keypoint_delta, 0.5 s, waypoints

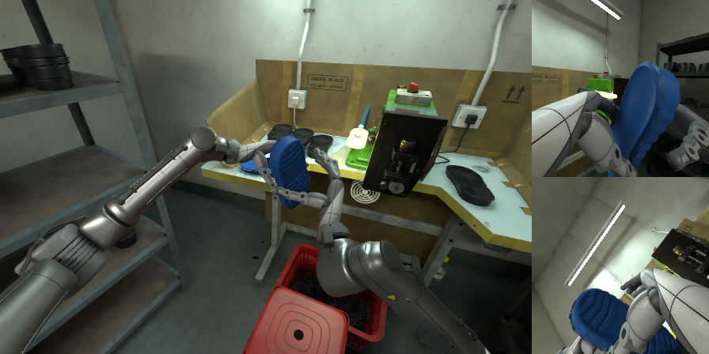R 79 291 484, -67 -20 71, 72 -39 57, 104, tips 8 -14 131, 25 115 133, 6 117 133, -11 117 129. L 62 335 533, 68 66 -32, -68 40 -62, 85, tips 10 1 135, 26 -100 136, 8 -101 136, -11 -47 60. Base. Head 0 32. Camera 1279, 0 54 84, 100 0 0

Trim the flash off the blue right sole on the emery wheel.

R482496518500498500501499500t500500500i500500500m500500500r500501500 L500500500510493509490505491t495465499i499517501m499516498r500501500 B500500500
